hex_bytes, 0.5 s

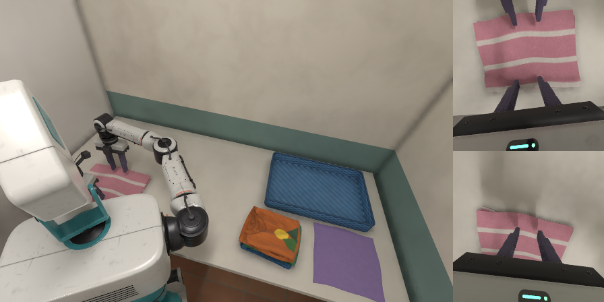R -455 831 719, -1 100 -5, 98 0 -19, 48. L -504 832 561, 5 98 20, 98 -1 -19, 51. Base. Camera 887, 5 69 72, 100 -7 0

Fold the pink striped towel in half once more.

82C7A381D7F77F387A9F680A8348267EB7FB8759A5800800800
